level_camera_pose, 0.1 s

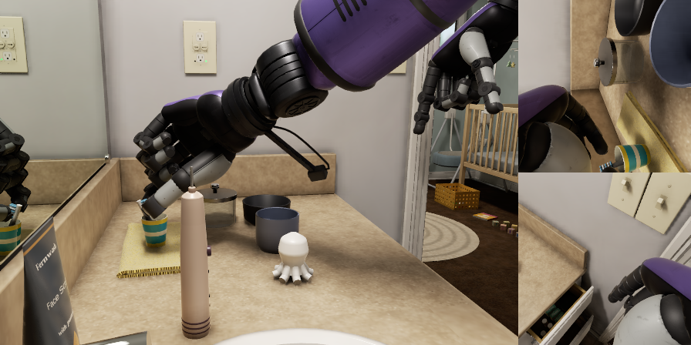R 416 74 949, -18 90 -39, -38 31 87, 122, tips 26 -19 216, 27 183 217, 11 76 130, -17 70 116, -37 68 104. L -197 212 724, -74 65 -20, 26 0 -97, 11, tips 29 -55 196, 30 -109 198, 11 -76 129, -17 -69 113, -37 -67 101. Camera 290, 0 21 98, 100 0 0
R604518487482590461462531587122t500500500i500500500m500500500r500500500l500500500 L451553431426565480526500403011t500500500i500500500m500500500r500500500l500500500

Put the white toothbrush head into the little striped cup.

R604518487482590461462530587122i501500500m501500500l501499501 L452549431426565480526500403018t500506500i499495499m500500501r499499502l500500502
